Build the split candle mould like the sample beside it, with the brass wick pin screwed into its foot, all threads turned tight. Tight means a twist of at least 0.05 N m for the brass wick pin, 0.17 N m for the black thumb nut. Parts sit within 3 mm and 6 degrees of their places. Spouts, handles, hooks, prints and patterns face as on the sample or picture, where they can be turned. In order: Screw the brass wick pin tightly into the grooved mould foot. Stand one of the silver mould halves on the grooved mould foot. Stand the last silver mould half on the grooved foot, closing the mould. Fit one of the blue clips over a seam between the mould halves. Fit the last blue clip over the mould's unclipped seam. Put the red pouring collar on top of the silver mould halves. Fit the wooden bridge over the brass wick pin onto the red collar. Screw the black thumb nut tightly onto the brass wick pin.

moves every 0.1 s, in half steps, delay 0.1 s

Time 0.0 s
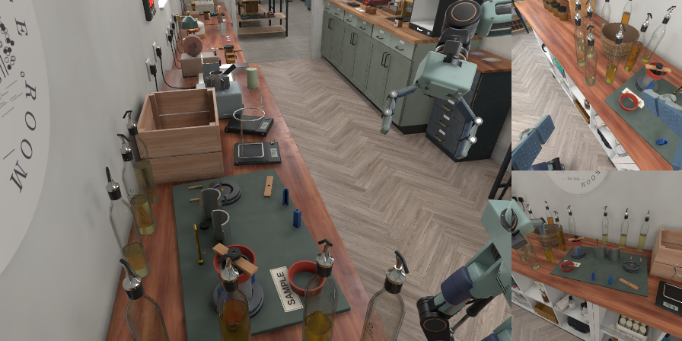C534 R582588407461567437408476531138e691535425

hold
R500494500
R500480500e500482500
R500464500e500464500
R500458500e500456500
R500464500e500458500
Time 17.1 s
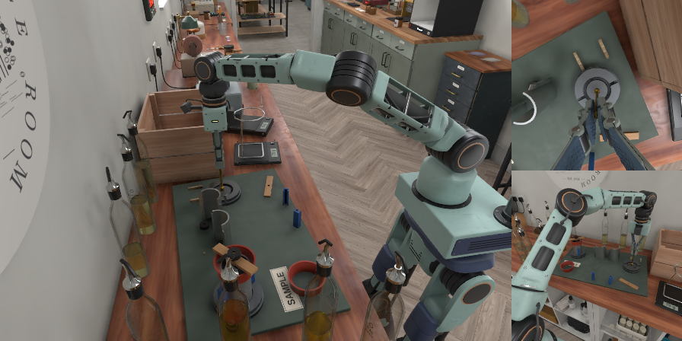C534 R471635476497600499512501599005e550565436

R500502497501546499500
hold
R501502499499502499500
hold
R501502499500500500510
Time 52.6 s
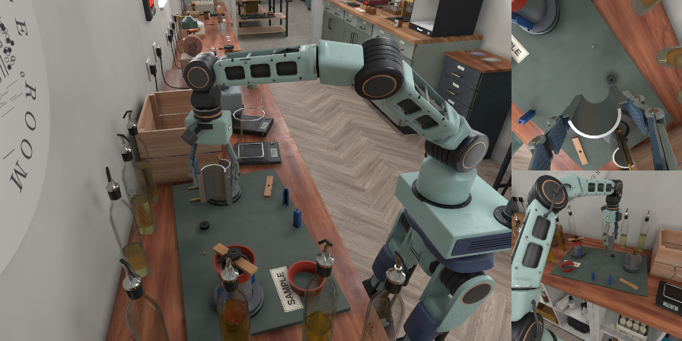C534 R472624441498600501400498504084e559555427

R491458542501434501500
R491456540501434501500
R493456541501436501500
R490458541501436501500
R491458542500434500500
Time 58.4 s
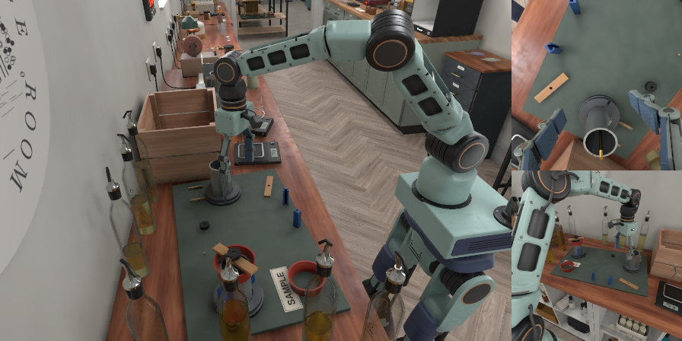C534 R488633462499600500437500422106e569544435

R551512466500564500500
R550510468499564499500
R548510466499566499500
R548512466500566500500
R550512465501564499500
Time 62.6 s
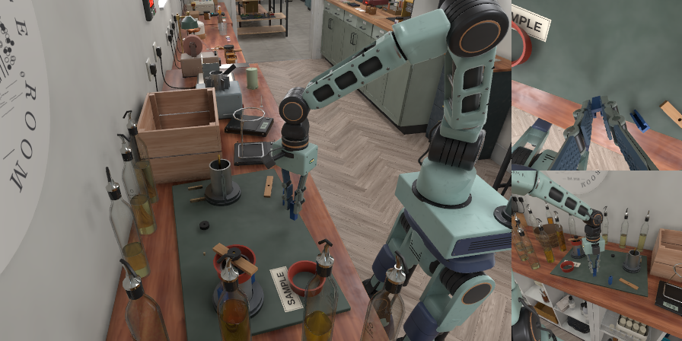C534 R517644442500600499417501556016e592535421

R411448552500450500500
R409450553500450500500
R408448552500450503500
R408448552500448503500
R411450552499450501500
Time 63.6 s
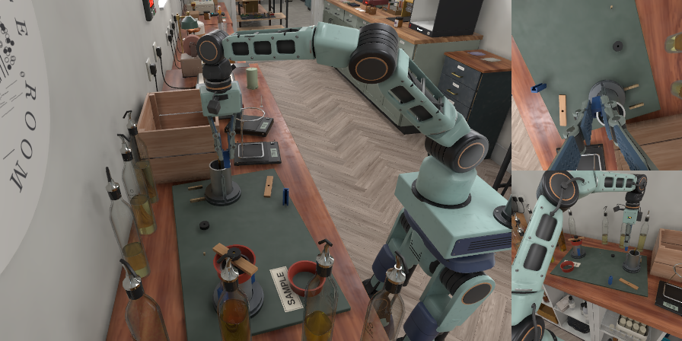C534 R474621467500600500403500476016e557554440

R494518500
hold
R500502500500500500500
hold
hold
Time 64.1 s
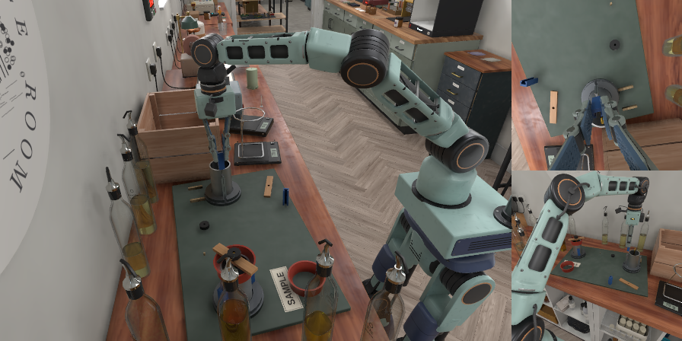C534 R474623467499600500403499475016e557555440

R501508493
R504516487501498501500
R503526489e504500482
R501532496e499504487
R500532503e494506494
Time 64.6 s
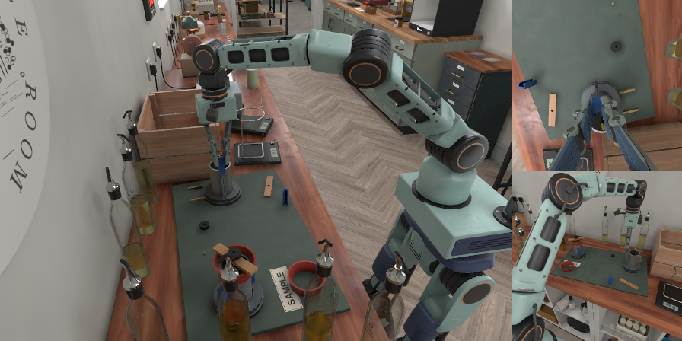C534 R474628465499600500403499474016e557555437

R499528504
R500528503
R499530501
R499528501
R501524501
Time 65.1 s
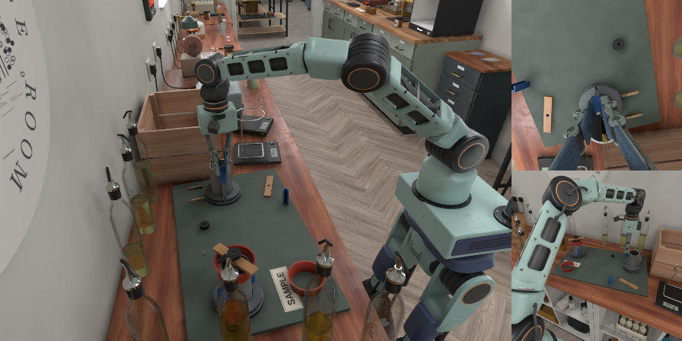C534 R474635465499600500403499474016e556556436

R500518500
R499510501
hold
hold
R499518501
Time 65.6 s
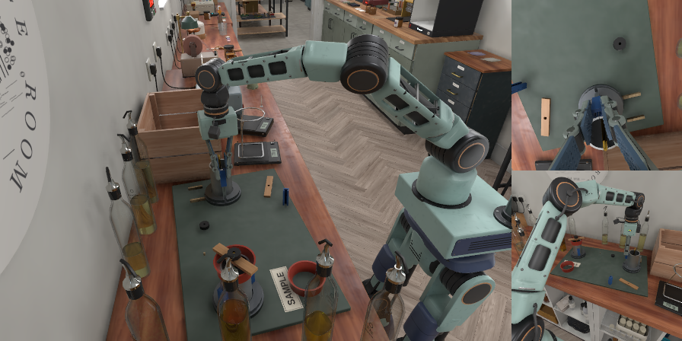C534 R474637465498600500403499474016e556557436

R499534501
R499548501
R500552503
R499548501499500501500
R501538501
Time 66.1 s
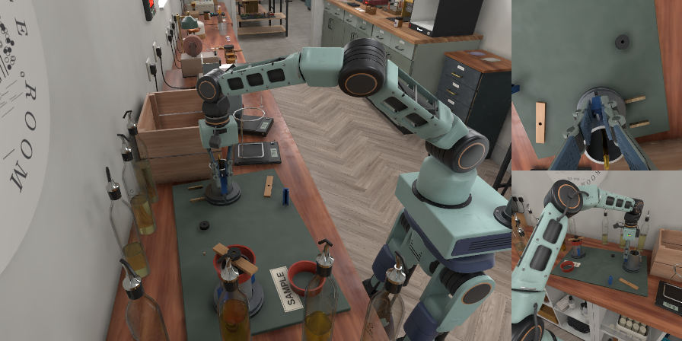C534 R474646465498600500403498474016e554559436

R501520501
R499504501
hold
hold
hold
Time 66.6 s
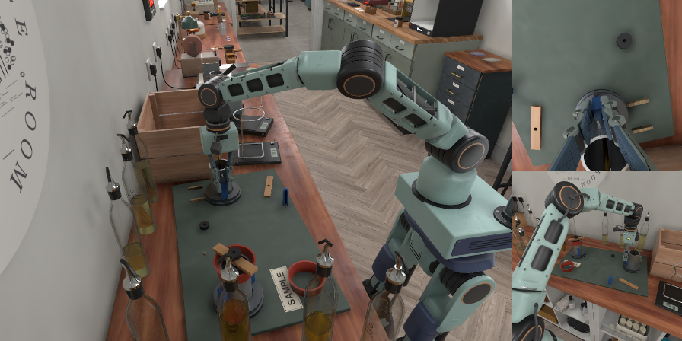C534 R474648465498600499403498474016e554559436

R501502501501500499527
hold
R500502500500500500500
hold
hold
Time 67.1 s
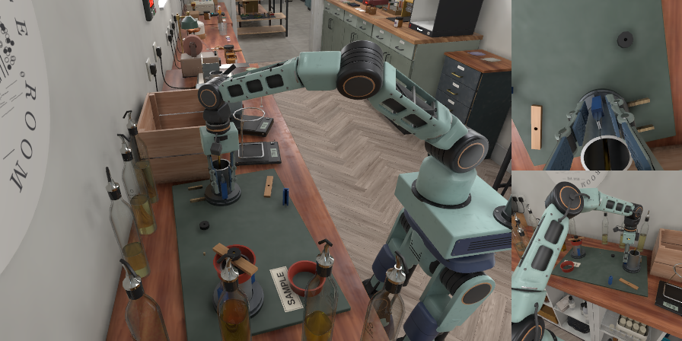C534 R474649466498600500403498474043e554559435

hold
R500492500
R499476499
R500458497
R501442496
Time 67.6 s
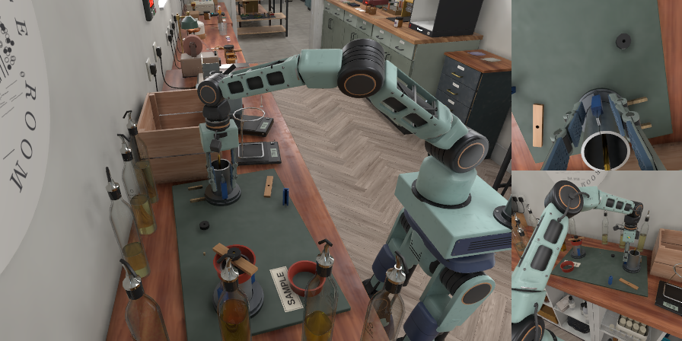C534 R474644465498600500403498474043e555558436

R504434496500496500500
R506432497500490500500
R516450499500474500500
R528480500500452500500
R538504499499438499500e527472499
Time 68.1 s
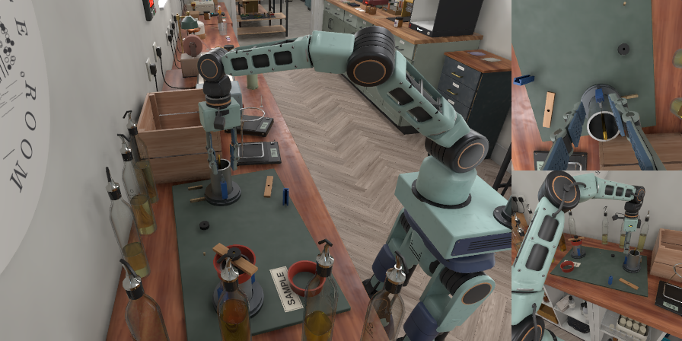C534 R478630465498600500411498455043e561551437

R538510499499434499500
R538510499501434499500
R540510500501436499500
R538510499500434500500
R537510500500434500500
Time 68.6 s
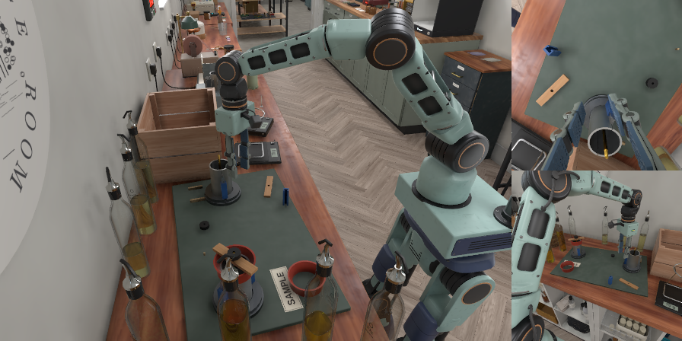C534 R488634464499600499453499412043e569543439

R538510499500434500500
R538510499500434500500
R538508499500436500500
R538508502501436499500
R538510499501434499500
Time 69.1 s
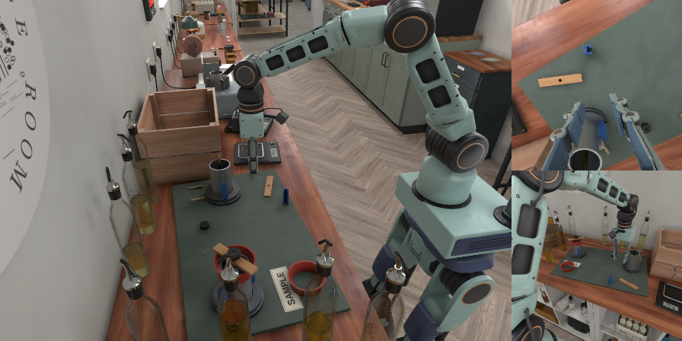C534 R499636464499600499513500401043e578537442

R538510499500434500500
R538510499500434500500
R538510499500436500500
R537510500501436499500
R537510500500434500500
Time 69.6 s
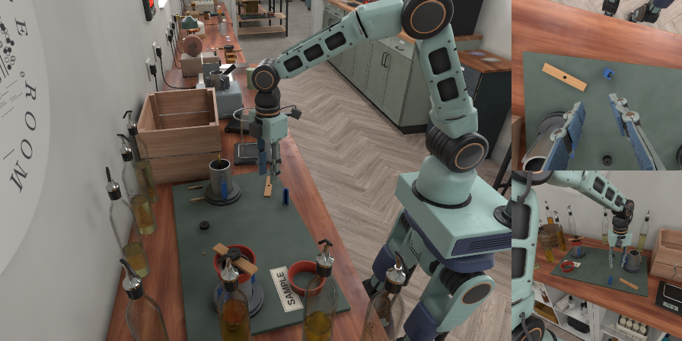C534 R509639464499600500568501427043e586532446

R537510500499436499500
R535508499499440499500
R530508499501448499500
R525506500500456500500
R520504500500466500500
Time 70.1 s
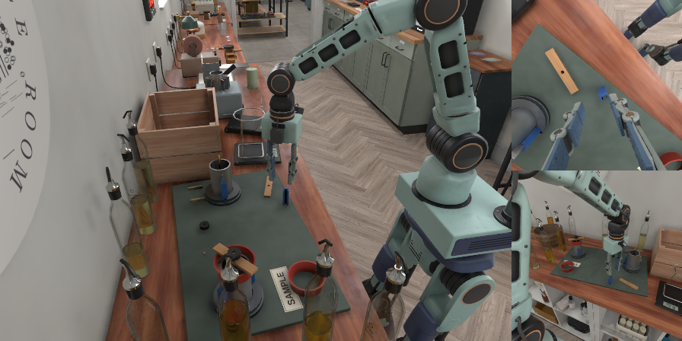C534 R518642464499600499596501471043e592530449

R514504500500478500500
R508504500500486500500
R503500500
hold
hold
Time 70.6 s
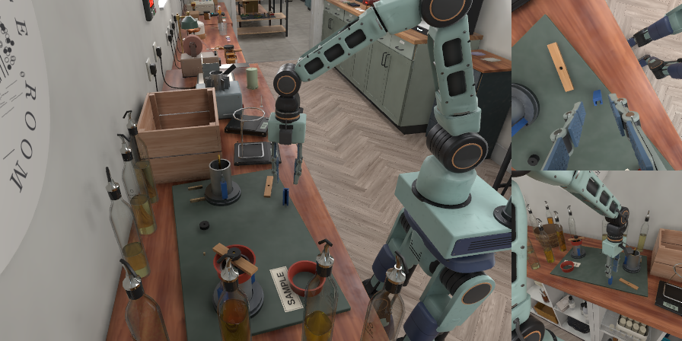C534 R520642464499600499598501483043e594529449

hold
R500514500
R500530500501500499500
R500542500
R499548499e473512490
R500540500500502500500
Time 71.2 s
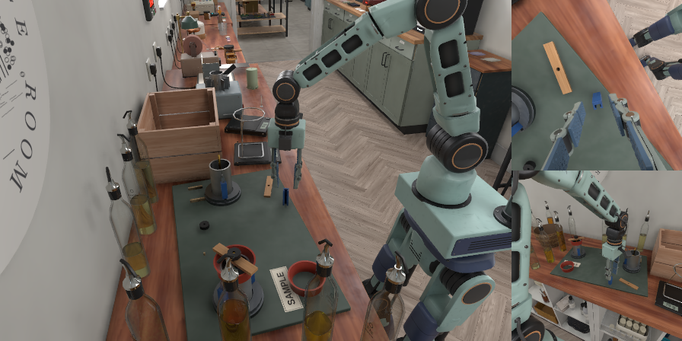C534 R520649463500600500598500483043e589531448

R501528499
R500514500
hold
hold
hold
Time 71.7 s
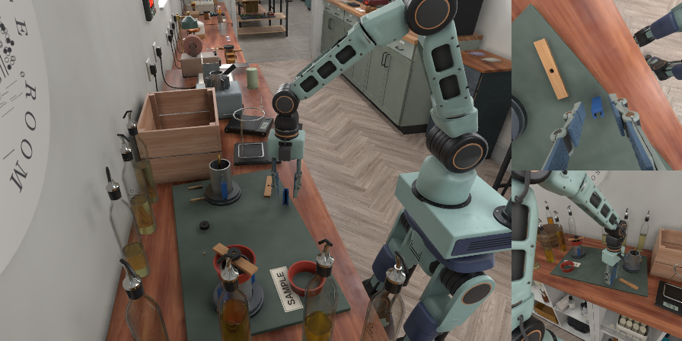C534 R520654463500600500598500482043e587532448

R500498500500500500460
R500500500500500500460
R500500500500500500460
R500500500500500500465
hold
hold
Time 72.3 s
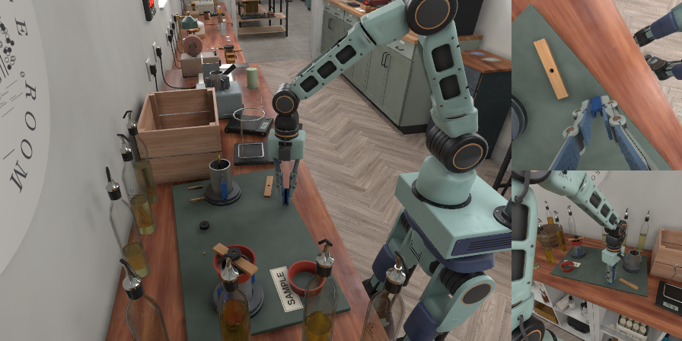C534 R520654463500600500598500482016e587532448

hold
hold
R499492501
R497478503
R487460507501496501500
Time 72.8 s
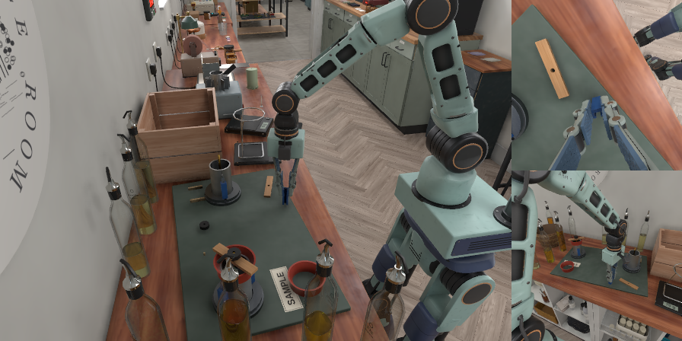C534 R519652464500600500598500482016e588531448

R469446514501490501500
R445438524500486500500
R425436532499482499500
R412434536500478500500
R411436538499478501500
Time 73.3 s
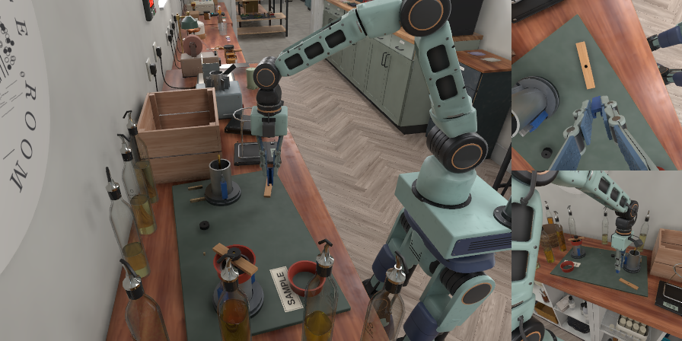C534 R504635470500600500600500496016e582534450

R411434538499478501500
R411434538501478501500
R409446539501478501500
R411468538500478503500
R415488536499480501500
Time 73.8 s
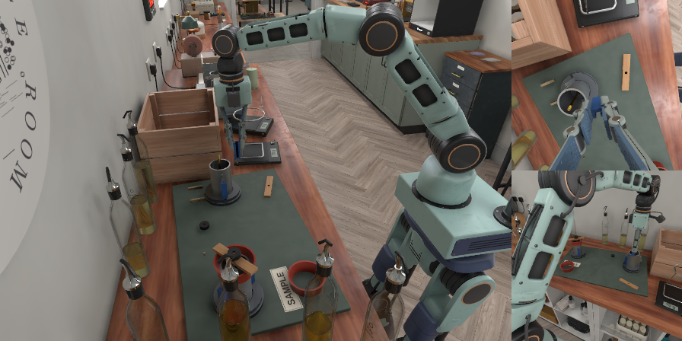C534 R480620480499600500599501517016e564548457

R429504531501482501500
R450516521501488501500
R476522510
R490518504499498501500
R497510500
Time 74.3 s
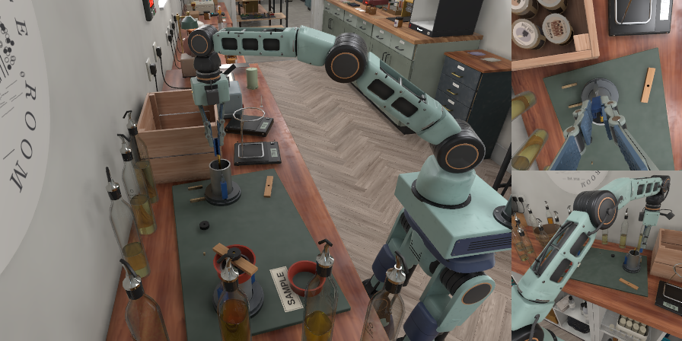C534 R468623485499600500597501526016e553561462

hold
R500500500
hold
R500504506
R499512513503500500500
R497522514
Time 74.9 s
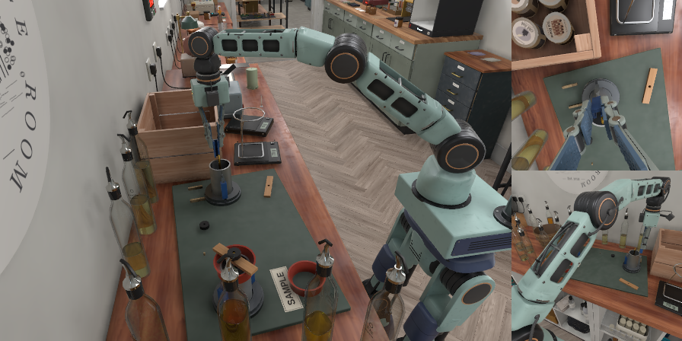C534 R468624487499600501597501526016e552561463

R499532507
R499536501
R500534497
R501536496
R500542497
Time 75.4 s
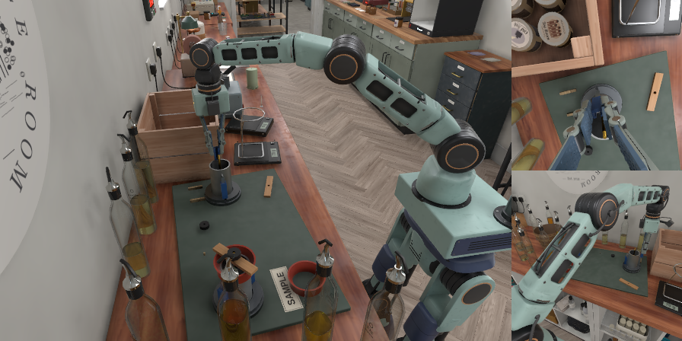C534 R468633487499600502597501526016e552561463

R500546500
R500550500
R500552500
R500552500
R500548500e492510491
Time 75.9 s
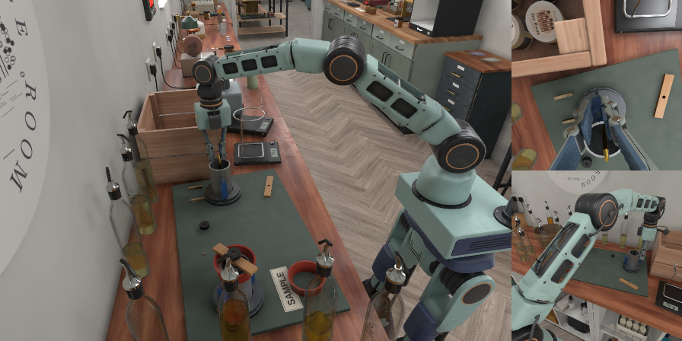C534 R468643487499600502597501526016e551563463

R500540500
R500524500
R500506500
R500502500
hold
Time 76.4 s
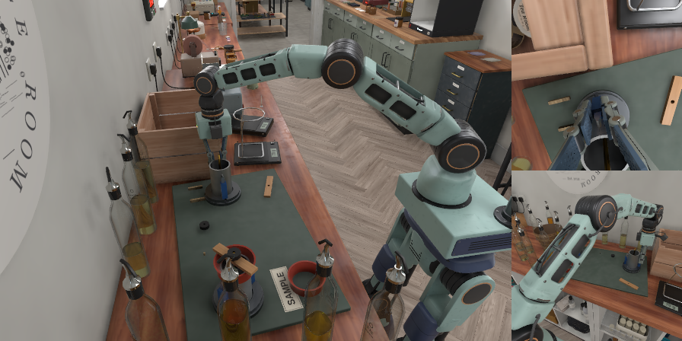C534 R468648487499600501597501526016e550564461

hold
R501502499500500500540
R500502500500500500540
R500502500500500500540
R500498500500500500540
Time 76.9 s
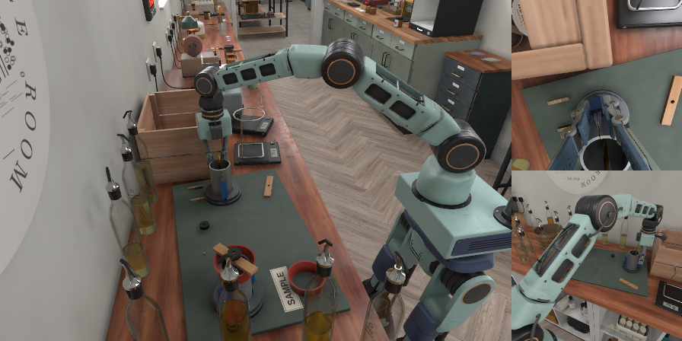C534 R468649487499600501597501526033e550563461

R500498500500500500540
R500498500500500500540
R500500500500500500540
R500500500500500500538
hold
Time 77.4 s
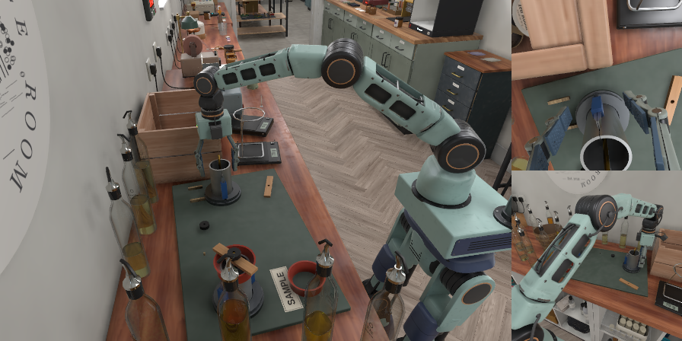C534 R468648487499600501597501526104e551563461

hold
hold
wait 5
R500490500
R500474503
R500454503
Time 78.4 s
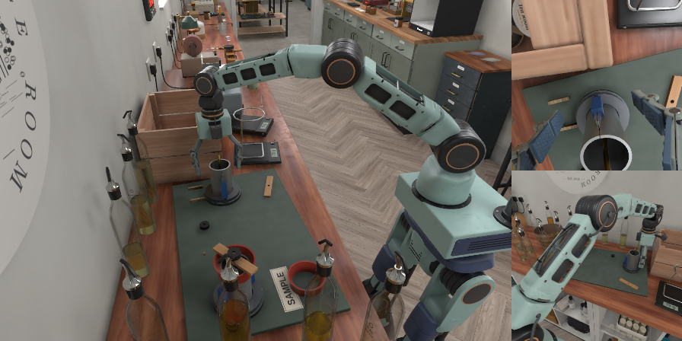C534 R468647487499600501597501526113e551563462

R499438504
R499418504
R499402504501500501500
R499390501501500504500
R500384500500500506500
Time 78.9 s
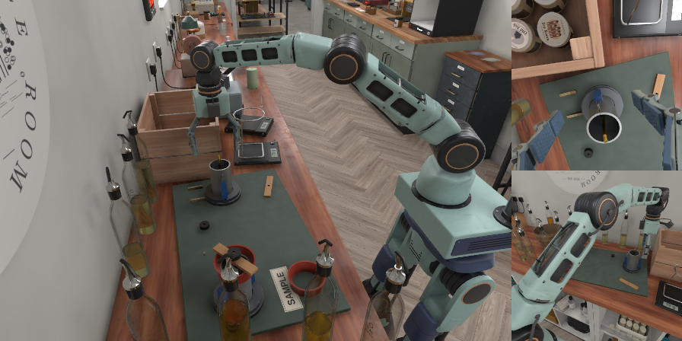C534 R467626488498600502597502526113e553560463

R513402482503494503500
R533448451507482496500
R548488424511474497500
R554518418513472501500
R558532417514470506500
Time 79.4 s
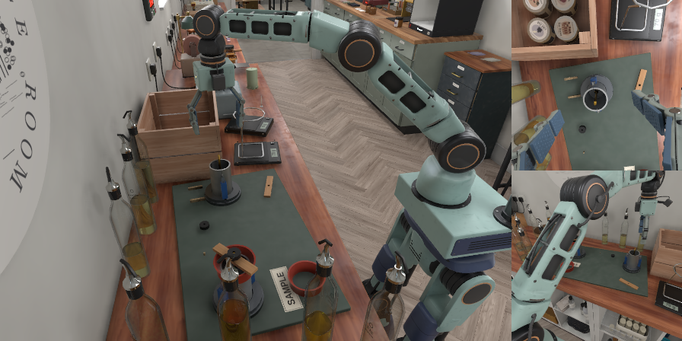C534 R475610477495600508592501539113e566546453

R560540410514468506500
R563542404516466507500
R565544404514464509500
R567544403513464510500
R564542405511466509500
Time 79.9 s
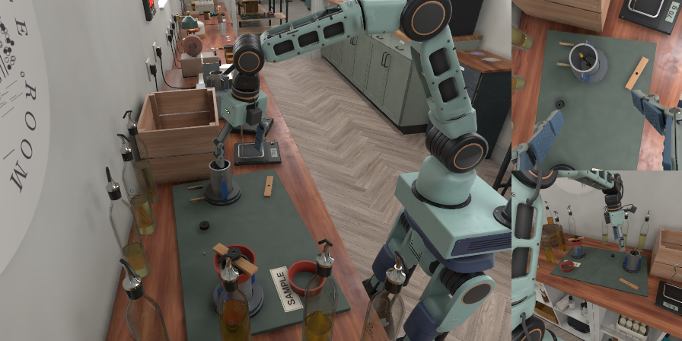C534 R492622452483597518575501566113e589531443

R563542404510466510500
R563542407510466513500
R564542405510466513500
R563542404508466511500
R561542403507466513500
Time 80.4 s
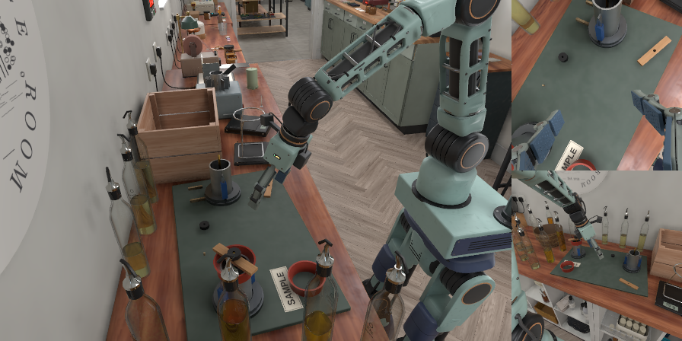C534 R509633426465592520550500587113e604526440

R563540404506466514500
R564542405504466516500
R560540410503466514500
R554536415503470511500
R546530429501476510500
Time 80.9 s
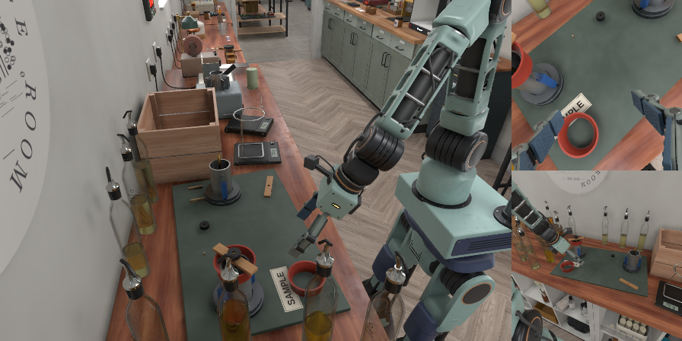C534 R526644401448585510520500598113e609526436

R537524444500480508500
R524518462500486506500
R516512476499490504500
R506504489
R503500497500498500500
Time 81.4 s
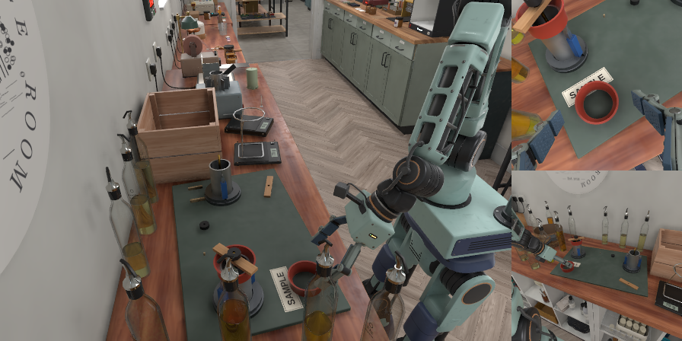C534 R533649390442581503506500600113e609527432

R500500500
hold
R496504501
R489516503
R483532503
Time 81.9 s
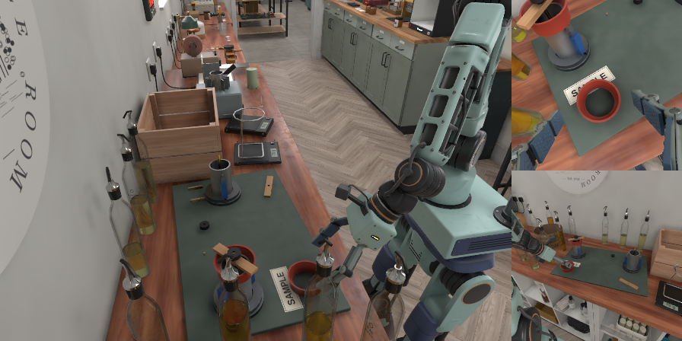C534 R532651390442581503505500600113e607527431

R475544503
R472546503
R476538501
R483524503
R493512501
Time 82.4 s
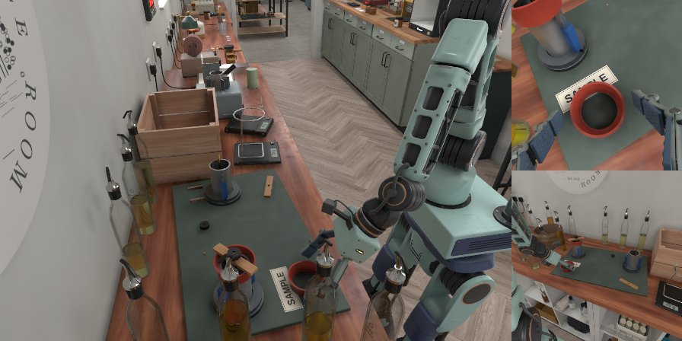C534 R526660390442581503505500600113e599531423

hold
hold
hold
hold
R500498500499502501460
R500498500499502501460
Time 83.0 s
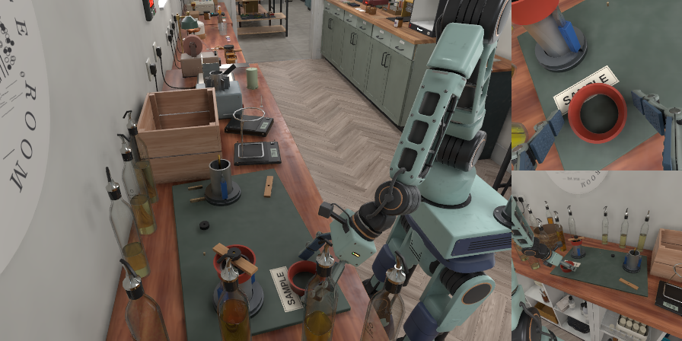C534 R526661390442581503506501600113e598532423

R500498500500500500460
R500498500500500500460
R500500500500500500460
R500500500500500500460
R500500500500500500490
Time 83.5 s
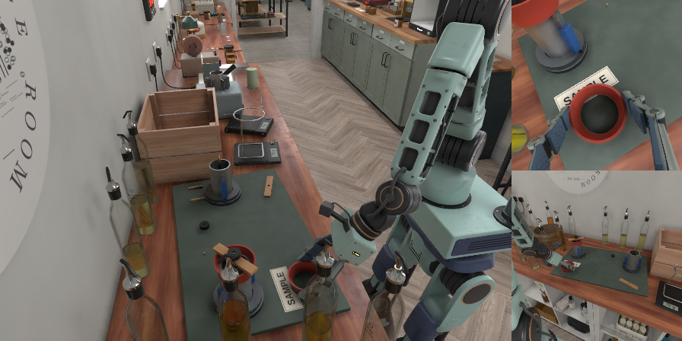C534 R526661390442581503506501600085e599531423

R500500500500500500490
R500500500500500500490
R500498500
R499486501
R496470507499502499500
R483456528499508499500
R467448552500512500500
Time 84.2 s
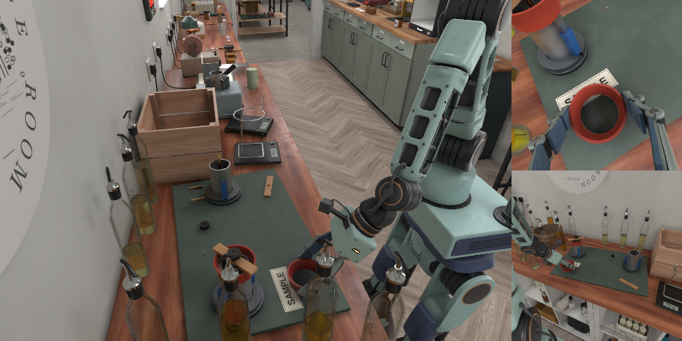C534 R525657391442581503507501600085e601529428

R450448575500518500500
R443454587500522500500
R439456595501522501500
R439456597501522501500
R440456596501522501500
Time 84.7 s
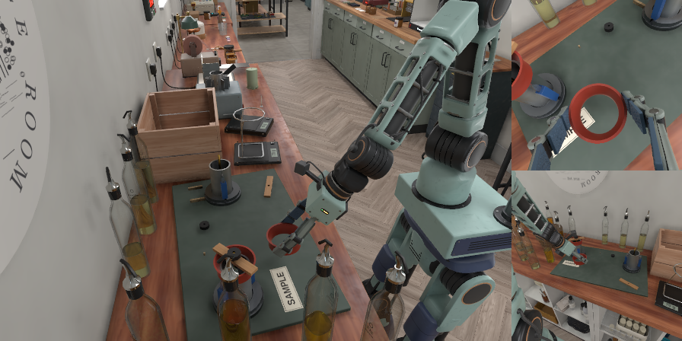C534 R511644413444581513525501597085e604527437

R440456596501524501500
R439454595501524501500
R440454593500522500500
R442456595500522500500
R440456596501522501500
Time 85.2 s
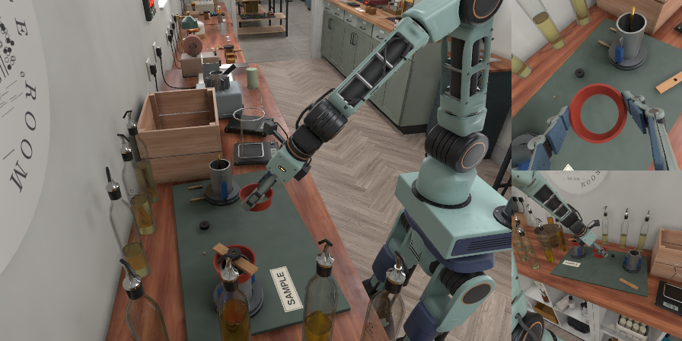C534 R495632439448582525545501589085e600527441

R439456595501522501500
R442456592501522501500e463512500
R443460590501522501500
R446466585501520501500
R454484573501518501500
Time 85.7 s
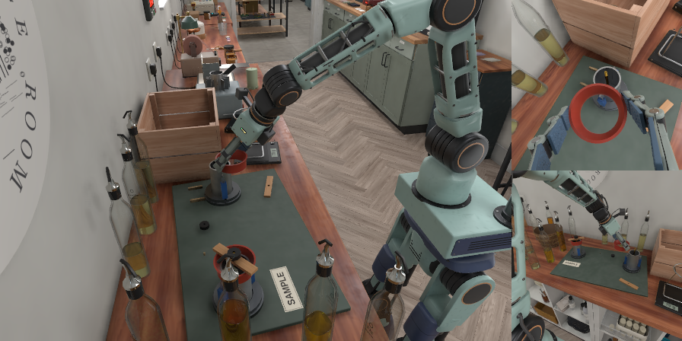C534 R479621463455582535562501578085e589531443

R463502559501514501500
R473512541501510501500
R483512525501506501500
R493506513
hold
